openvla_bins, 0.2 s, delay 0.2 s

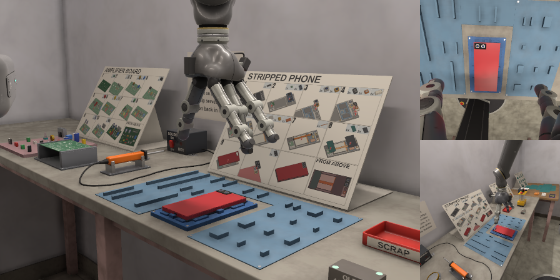R 5 -8 868, 0 98 18, 67 14 -73, 152, tips 0 -93 176, 30 124 157, 0 91 178, -30 122 159. Base. Camera 308, 0 -98 -19

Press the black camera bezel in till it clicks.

done
